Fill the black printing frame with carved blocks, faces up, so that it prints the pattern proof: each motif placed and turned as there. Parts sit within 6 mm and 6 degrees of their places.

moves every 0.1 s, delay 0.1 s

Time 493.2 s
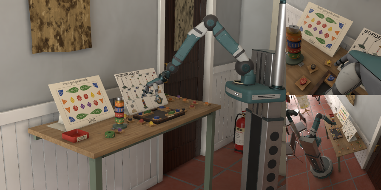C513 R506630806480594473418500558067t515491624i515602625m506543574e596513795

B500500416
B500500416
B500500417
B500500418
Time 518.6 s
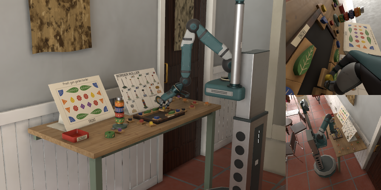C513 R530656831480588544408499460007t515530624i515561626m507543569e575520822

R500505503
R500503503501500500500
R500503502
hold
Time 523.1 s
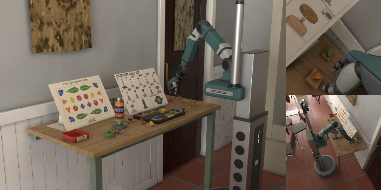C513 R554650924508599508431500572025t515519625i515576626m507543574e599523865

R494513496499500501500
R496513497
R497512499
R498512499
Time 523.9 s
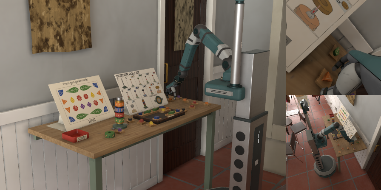C513 R551661923507599507431499572034t515513624i515581626m507543574e594530869

R500506500
R500505500
R500504500
R500503500
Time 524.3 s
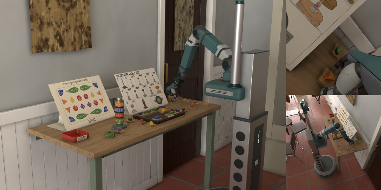C513 R551663923507600507431499572034t515513624i515581626m507543574e593532869

R500502500
hold
hold
Rt500506500i500495500
hold
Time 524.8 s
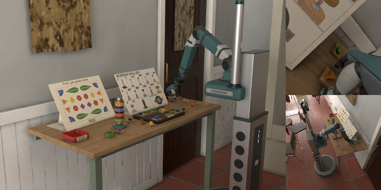C513 R551664923507599507431499572034t515513624i515581626m507543574e593532870

Ri500495500
Rt500504500i500494500
Rt500504500i500494500
Rt500499500i500498500
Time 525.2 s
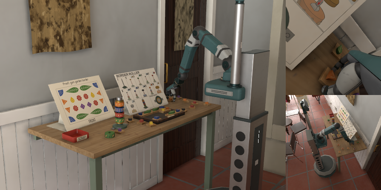C513 R551664923507599507431499572025t515518624i515574626m507543574e593532870

Rt500504499i500496499
Rt500507499i500493499m500500497
R500500500500501500500
R501500501497505503500t500508499i501492499m500500497
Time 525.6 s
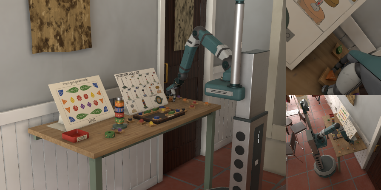C513 R551664923507600507431499572024t515519624i515573626m507543571e593532870

R501500501495511506500m500500497
R502500502492518510500m500500497
R503500502491524514500m500500497
R504501501491527518500
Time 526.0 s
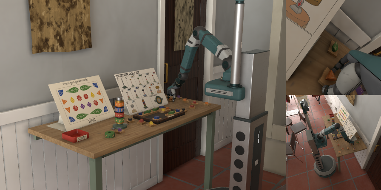C513 R551664923492600497452499588024t515519624i515573626m507543568e594533871

R504502500492528520500t501507499m500500497
R505502500493527522500
R505502499495526524500
R505502499498524526500m500501499
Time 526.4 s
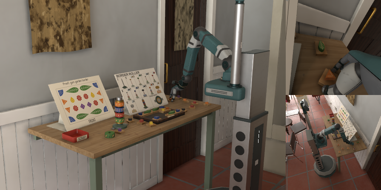C513 R552664923458591497492499600024t515519624i515573626m507543565e595535873

R504503498500520526500
R503503498501515521500
R503502498501510516500
R501501499501505509500
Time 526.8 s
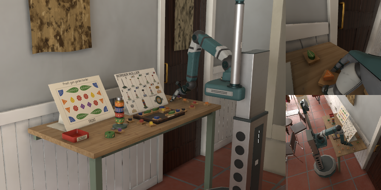C513 R552664923434574510514500599024t515519624i515573626m507544565e594540876

hold
R500501500
hold
hold
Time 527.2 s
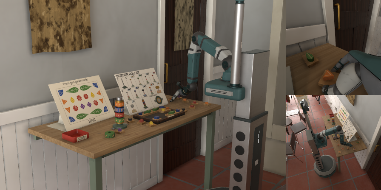C513 R552665923430571512517500599024t515519624i515572626m507544565e593543877

hold
Rt500504500i500497500
Rt500499500i500501500
Rt500498500i500502500
Rt500495500i500504500
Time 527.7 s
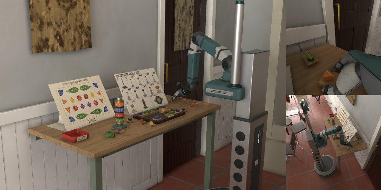C513 R552665923430571512517500599025t515518624i515573626m507544565e593543877

Rt500492500i500509500m500500502
Rt500494500m500499506
Rt500498500i500504499m500500506
Rm499500506
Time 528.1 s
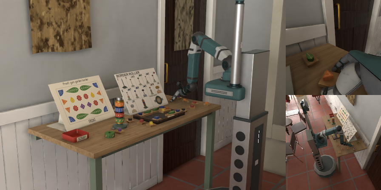C513 R552665923430571512517500599036t515512624i515582626m507543568e593543877

R500498500m499500504
R500494500
R500490500m500500502
R500485500
